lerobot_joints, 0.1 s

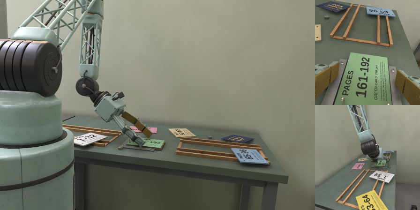R joints -54 51 141 89 -53 14, 510 200 34, 57 -56 -60, -69 -72 1, 127. Torso joints 164. Base. Camera -47 -733 369, 54 82 -17, 84 -54 5
{"j1.pos": -53.7, "j2.pos": 51.0, "j3.pos": 140.6, "j4.pos": 89.2, "j5.pos": -52.6, "j6.pos": 13.7, "grip.pos": 72, "t1.pos": 163.7, "forward.pos": 0.0, "left.pos": 0.0, "turn_left.pos": 0.0}

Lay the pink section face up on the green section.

{"j1.pos": -53.7, "j2.pos": 50.3, "j3.pos": 140.7, "j4.pos": 89.6, "j5.pos": -52.6, "j6.pos": 13.0, "grip.pos": 72, "t1.pos": 163.7, "forward.pos": 0.1, "left.pos": -0.1, "turn_left.pos": 0.0}
